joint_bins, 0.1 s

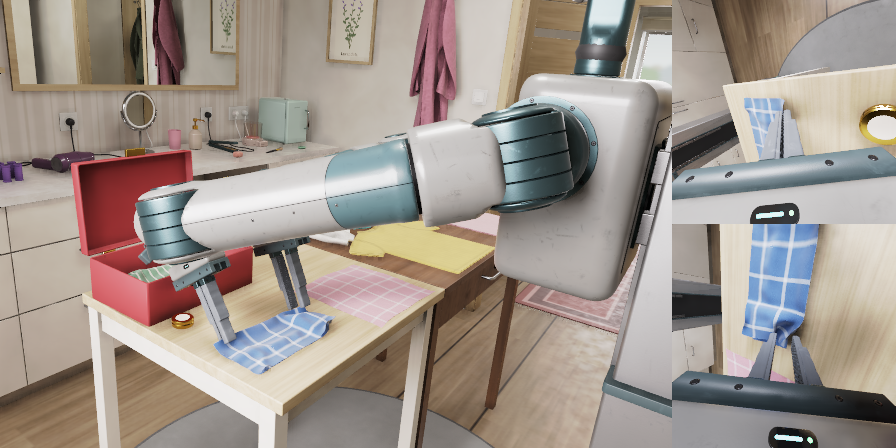R joints 75 4 -93 69 -80 91 -26, 540 54 31, -42 0 -91, 91 0 -42, 27. L joints 71 30 -89 70 100 -103 -49, 555 245 20, -57 1 -82, 82 0 -57, 2. Torso joints 722. Base. Camera -111 859 534, 55 -78 -30, -80 -59 7

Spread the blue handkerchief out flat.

128 128 128 128 128 128 128 53 128 128 128 128 128 128 128 0 128 128 128 128
